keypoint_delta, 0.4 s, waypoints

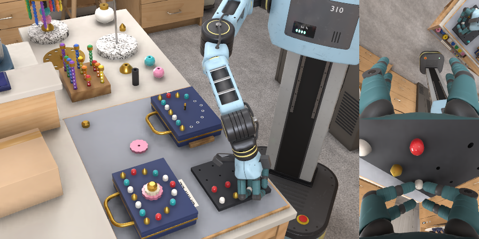R 229 897 792, 32 94 -12, 33 0 94, 10, tips 18 -13 109, 19 13 109, -19 13 109, -19 -13 109. L 494 577 800, 0 100 0, -91 0 42, 112, tips 19 66 131, 19 -66 131, -19 -66 131, -19 66 131. Base. Camera 920, 2 64 77, 100 -3 0

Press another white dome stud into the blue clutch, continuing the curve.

R500502500498499496501499505t500498500i500500500m500492500r500508500 L500500500 B500500500
